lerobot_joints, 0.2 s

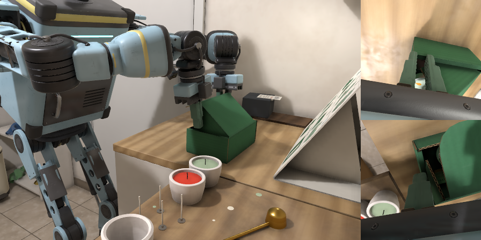R joints 104 9 -79 78 78 -88 67, 546 24 949, 8 15 -99, 0 99 15, 0. L joints 101 46 -77 101 82 -90 -36, 519 225 936, 6 -8 -100, 100 1 6, 14. Torso joints 433. Base. Camera 926 -591 1185, -55 78 -30, 81 58 1
{"right_j1.pos": 104.3, "right_j2.pos": 9.1, "right_j3.pos": -78.6, "right_j4.pos": 78.0, "right_j5.pos": 77.8, "right_j6.pos": -88.1, "right_j7.pos": 67.4, "right_grip.pos": 0, "left_j1.pos": 101.0, "left_j2.pos": 46.1, "left_j3.pos": -77.0, "left_j4.pos": 101.2, "left_j5.pos": 82.0, "left_j6.pos": -89.7, "left_j7.pos": -36.0, "left_grip.pos": 13, "t1.pos": 432.7, "forward.pos": 0.0, "left.pos": 0.0, "turn_left.pos": 0.0}

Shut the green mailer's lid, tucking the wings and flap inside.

{"right_j1.pos": 104.6, "right_j2.pos": 6.9, "right_j3.pos": -78.4, "right_j4.pos": 71.5, "right_j5.pos": 77.6, "right_j6.pos": -87.3, "right_j7.pos": 63.2, "right_grip.pos": 0, "left_j1.pos": 100.5, "left_j2.pos": 45.9, "left_j3.pos": -77.5, "left_j4.pos": 100.6, "left_j5.pos": 81.2, "left_j6.pos": -89.1, "left_j7.pos": -36.5, "left_grip.pos": 12, "t1.pos": 432.0, "forward.pos": 0.1, "left.pos": -0.1, "turn_left.pos": 0.0}
